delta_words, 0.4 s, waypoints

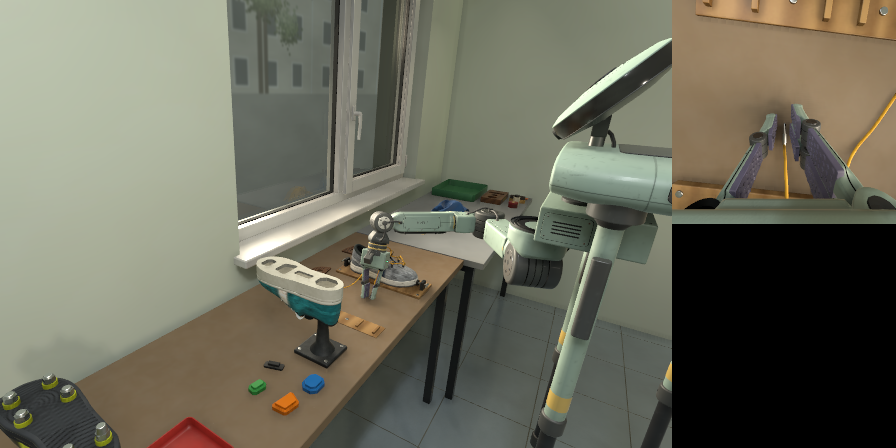R 136 656 1162, -12 96 -24, -89 0 45, 17. Base. Camera 1439, 1 33 94, 100 -3 0

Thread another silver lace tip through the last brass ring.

R right 15 up 10 away 33 tipaway 14 ccw 1 tipright 7 open 1 B500500500
